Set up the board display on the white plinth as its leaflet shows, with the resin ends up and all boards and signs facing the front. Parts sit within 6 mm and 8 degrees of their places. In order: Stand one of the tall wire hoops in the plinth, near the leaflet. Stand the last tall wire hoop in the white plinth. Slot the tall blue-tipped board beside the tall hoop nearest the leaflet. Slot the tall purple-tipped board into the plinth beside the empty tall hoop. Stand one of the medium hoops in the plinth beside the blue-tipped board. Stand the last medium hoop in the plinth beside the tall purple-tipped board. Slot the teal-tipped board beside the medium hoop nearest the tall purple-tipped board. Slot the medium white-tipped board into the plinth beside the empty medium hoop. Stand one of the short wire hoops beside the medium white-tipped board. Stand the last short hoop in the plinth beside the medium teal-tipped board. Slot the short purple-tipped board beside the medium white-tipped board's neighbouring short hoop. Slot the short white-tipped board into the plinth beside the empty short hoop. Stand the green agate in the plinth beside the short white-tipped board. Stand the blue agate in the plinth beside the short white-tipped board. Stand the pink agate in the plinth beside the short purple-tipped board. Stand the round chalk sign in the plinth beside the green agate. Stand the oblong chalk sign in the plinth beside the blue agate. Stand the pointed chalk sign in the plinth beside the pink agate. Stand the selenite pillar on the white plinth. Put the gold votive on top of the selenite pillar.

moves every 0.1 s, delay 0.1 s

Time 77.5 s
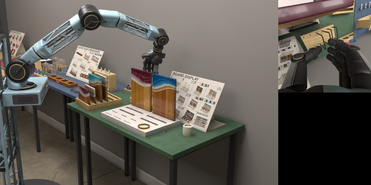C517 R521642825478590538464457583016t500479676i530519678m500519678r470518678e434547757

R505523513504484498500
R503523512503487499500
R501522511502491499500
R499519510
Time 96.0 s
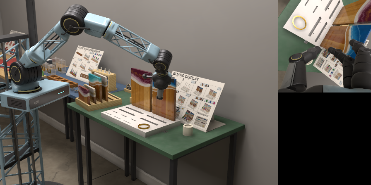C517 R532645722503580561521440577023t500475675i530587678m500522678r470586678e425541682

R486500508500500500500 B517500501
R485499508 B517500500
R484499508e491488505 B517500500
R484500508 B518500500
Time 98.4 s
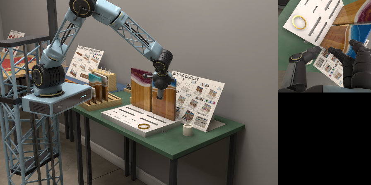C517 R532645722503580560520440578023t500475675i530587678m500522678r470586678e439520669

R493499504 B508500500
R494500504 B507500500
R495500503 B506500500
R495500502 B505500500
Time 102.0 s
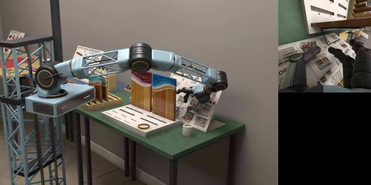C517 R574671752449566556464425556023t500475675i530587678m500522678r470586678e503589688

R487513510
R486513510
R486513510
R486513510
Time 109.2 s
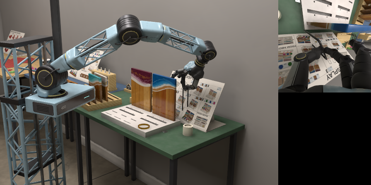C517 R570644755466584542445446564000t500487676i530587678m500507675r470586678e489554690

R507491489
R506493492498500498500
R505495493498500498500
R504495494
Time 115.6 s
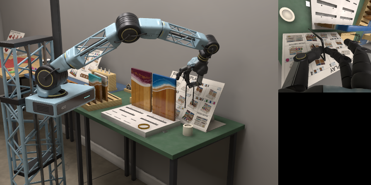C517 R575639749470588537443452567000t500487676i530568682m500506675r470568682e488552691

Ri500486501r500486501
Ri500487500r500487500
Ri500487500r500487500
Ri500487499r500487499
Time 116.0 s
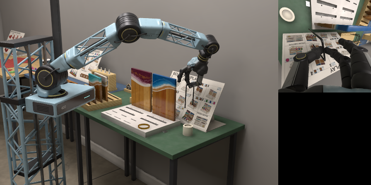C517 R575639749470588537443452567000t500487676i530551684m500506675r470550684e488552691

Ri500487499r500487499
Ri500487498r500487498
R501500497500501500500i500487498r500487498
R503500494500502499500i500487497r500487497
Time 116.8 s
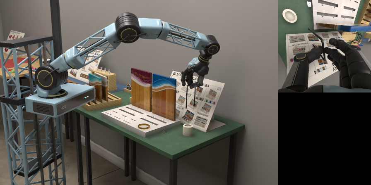C517 R576639746472588538445453569000t500487676i530521679m500506675r470521679e487552689

R505500484500507500500
R503500483500508500500
R501499483500508500500
R500499484500509500500
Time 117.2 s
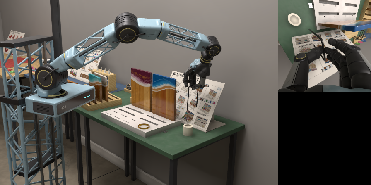C517 R578639739476588541453453574000t500487676i530519678m500506675r470519678e486552686

R498500484500510500500
R495501484500511500500
R493500483500512500500
R492499484500512500500
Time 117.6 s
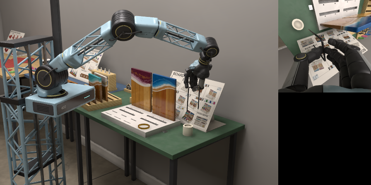C517 R578639733482588544464452580000t500487676i530519678m500506675r470519678e481548681

R491501485500511500500
R489501487500511500500
R488501488500512500500e481480495
R487500489500512500500
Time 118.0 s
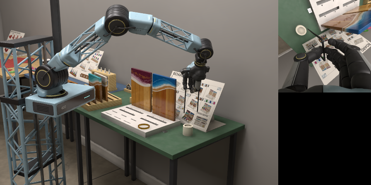C517 R574640727489588546478452585000t500487676i530519678m500506675r470519678e474541676

R486501490500512500500
R485502490500512500500
R485501492500512500500
R484501494500511500500
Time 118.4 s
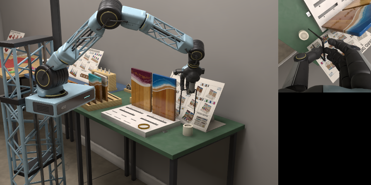C517 R569641722498588548494452588000t500487676i530519678m500506675r470519678e466533674

R483503495500511500500
R482503496500512500500
R481502499500512500500
R481502500500511500500
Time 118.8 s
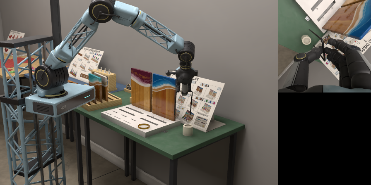C517 R562642720506588548509452587000t500487676i530519678m500506675r470519678e458525674

R481503502500511500500
R482504502500512500500
R482503504500512500500
R483503505500511500500
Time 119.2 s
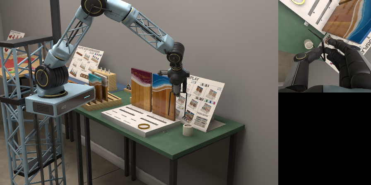C517 R555643721514588546524452584000t500487676i530519678m500506675r470519678e450519676

R484503506500511500500
R485503506500512500500
R486503507500512500500
R486503508500512501500
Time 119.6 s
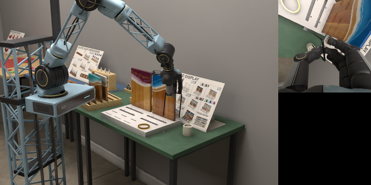C517 R548645723522588543538452579000t500487676i530519678m500506675r470519678e443513680

R487503508500511501500
R487503509500511500500
R487503510500512500500
R487504511500512500500
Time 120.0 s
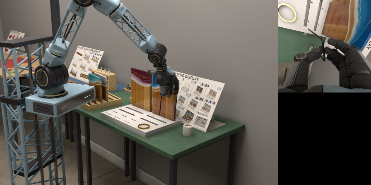C517 R543646726529588539551452571000t500487676i530519678m500506675r470519678e438509685

R487503512500512500500
R486503513500511500500
R486503516500511500500
R484504519499512500500
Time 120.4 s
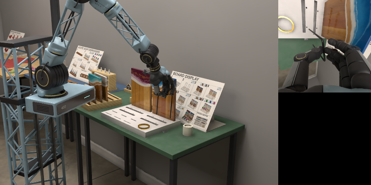C517 R538648731535587534562451561000t500487676i530519678m500506675r470519678e434506691

R484504522499511500500
R483504525500508500500
R485506522500505500500
R486509520500503500500
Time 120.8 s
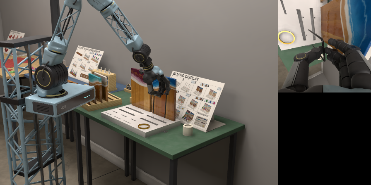C517 R531650740540587528571451551000t500487676i530519678m500506675r470519678e430503700

R488511517
R491513513500501500500
R493514509
R495513507
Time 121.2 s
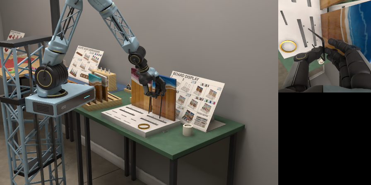C517 R526654748541587527572451549000t500487676i530519678m500506675r470519678e432503703

R497511504
R498510502
R499509500
R500506499
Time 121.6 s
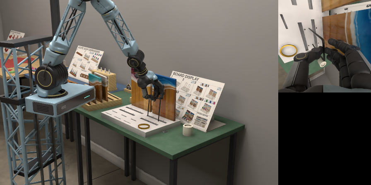C517 R525660750541587527573451549000t500487676i530519678m500506675r470519678e437505702

R500503499
hold
hold
R500500501500498501500
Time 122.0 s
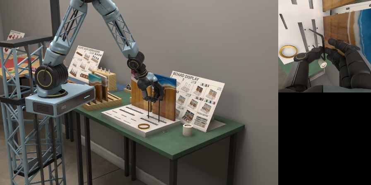C517 R525661750541587527572451549000t500487676i530519678m500506675r470519678e438506701

R500500502500496501500
R500501502500495500500
R501500501500495500500
R501500502500495500500
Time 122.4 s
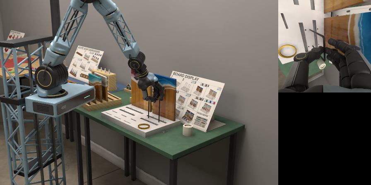C517 R525662750539588529570452553000t500487676i530519678m500507675r470519678e439507700

R501500502500495500500
R500500502500496500500
R500500502500496500500
R500500503500496500500
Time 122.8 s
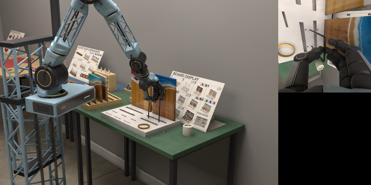C517 R525662751537588531567452557000t500487676i530519678m500507675r470519678e440507698

hold
R500500500500499500500
hold
hold
hold
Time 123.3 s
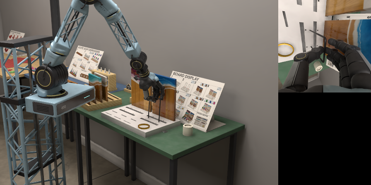C517 R525662752536588532565452560000t500487676i530519678m500507675r470519678e441508697

hold
Rt500493500i500499500m500511503r500499500
Rt500492500i500499500m500512503
Ri500500501
Ri500501500
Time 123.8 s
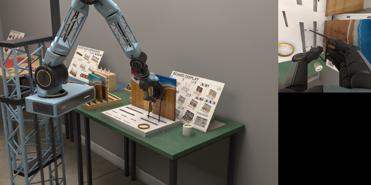C517 R525662752536588532565452560011t500482676i530518678m500516677r470518678e441508697

hold
Rr500501500
R499499499
R498498498
R497496497
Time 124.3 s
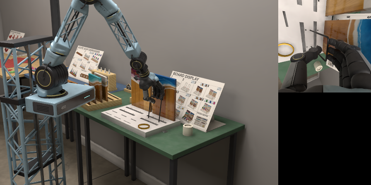C517 R525662751536588532565452560016t500479676i530519678m500518678r470519678e441508697

R496495497
R496495497
R497496497
R498496497
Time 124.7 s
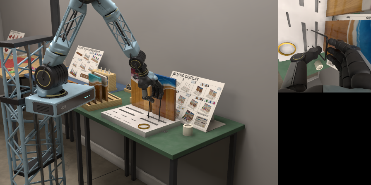C517 R523660750536588532565452560016t500479676i530519678m500518678r470519678e438507696

R498496497
R498497498
hold
hold
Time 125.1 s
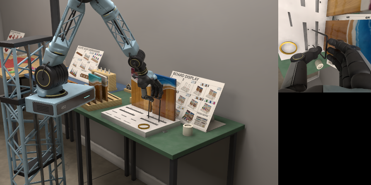C517 R523658749536588532565452560016t500479676i530519678m500518678r470519678e436506696

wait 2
Rt500501500i500498500m500499500r500498500
R501501500t500505500i500495500m500495500r500495500
hold
Rt500505500i500495500m500495500r500495500
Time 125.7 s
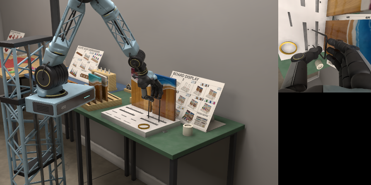C517 R523659749536588532565452560012t500481676i530516678m500516678r470516678e436506696

Rt500505500i500495500m500495500r500495500
Rt500505500i500495500m500495500r500495500
Rt500499500i500495500m500495500r500495500
Rt500503499i500498499m500498499r500498499
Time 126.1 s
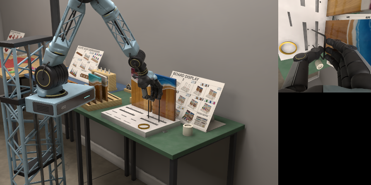C517 R523659749536588532565452560003t500485676i530512679m500511678r470511678e436506696

Rt500511495i500494497m500495497r500495497
Rt500520491i500492496m500492496r500492496
Rt500521490i500490496m500491496r500491496
Ri500490496m500490496r500490496
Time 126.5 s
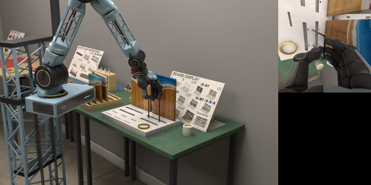C517 R523659749536588532565452560000t500487675i530510678m500510678r470510678e436506695

R500495500
R500488500
R503483502
R508483505
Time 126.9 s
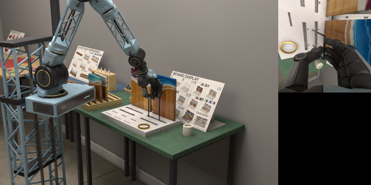C517 R523656749536588532565452559000t500487675i530510678m500510678r470510678e435505696

R514489508500501500500
R517494510500502500500
R515499509500502500500
R510503506
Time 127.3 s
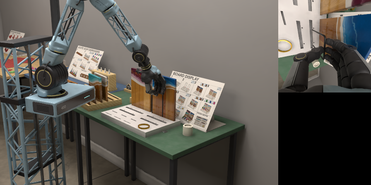C517 R529652753536588531566452558000t500487675i530510678m500510678r470510678e433504701

R505505503
R502503501
R500501500
R500500500
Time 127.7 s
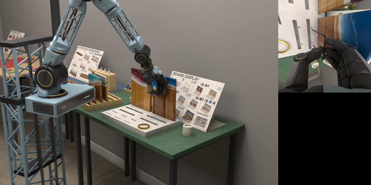C517 R531653754536588531566452558000t500487675i530510678m500510678r470510678e437505703

hold
hold
hold
R499500500
R498503501
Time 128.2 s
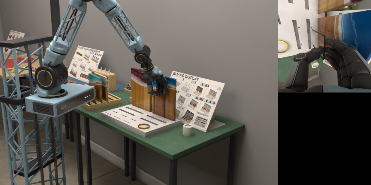C517 R531653754537588531566452558000t500487675i530510678m500510678r470510678e437505703

R498505502500501500500
R498505502
R497504502
R497505501
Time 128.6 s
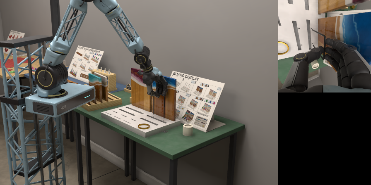C517 R531655755537588531566452557000t500487675i530510678m500510678r470510678e438506703

R498505501
R499505501
R499505501
R499506500
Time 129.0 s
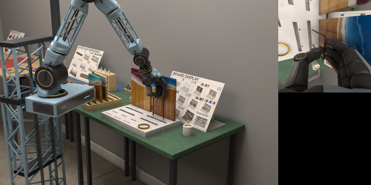C517 R530657755537588531566452557000t500487675i530510678m500510678r470510678e439506703

R500506500
R500505500
R499499500
hold
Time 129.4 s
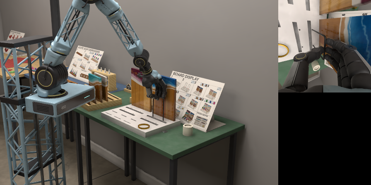C517 R530659755537588531566452557000t500487675i530511678m500510678r470510678e441507702

hold
hold
hold
hold
R502494499
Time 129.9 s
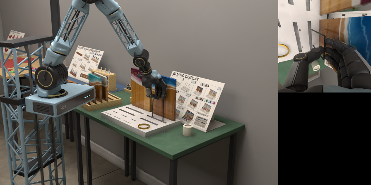C517 R529659755537588531566452557000t500487675i530510678m500510678r470510678e441507702

R503488498
R504487498
R504491498
R503495498
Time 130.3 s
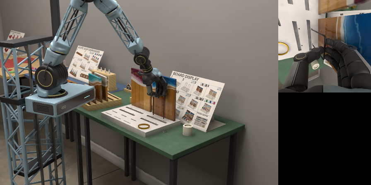C517 R531655755537588531566452557000t500487675i530510678m500510678r470510678e438506703

R501497499
R500498499
hold
hold
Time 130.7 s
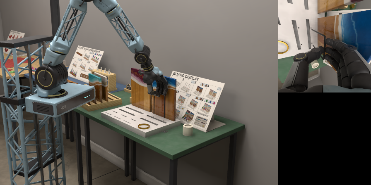C517 R531654754537588531566452557000t500487675i530510678m500510678r470510678e437505703

hold
hold
R499502501
R498504502
R498505502
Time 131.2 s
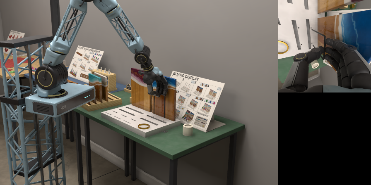C517 R531655755537588531566452557000t500487675i530510678m500510678r470510678e438505703

R498504502
R497505502
R497505502
R498505501
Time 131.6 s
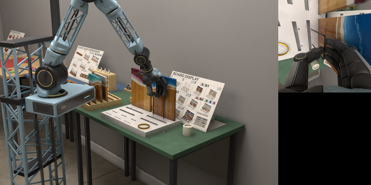C517 R530657755537588531566452557000t500487675i530510678m500510678r470510678e439506703

R499505500
R500506499
R500506500
R500505500
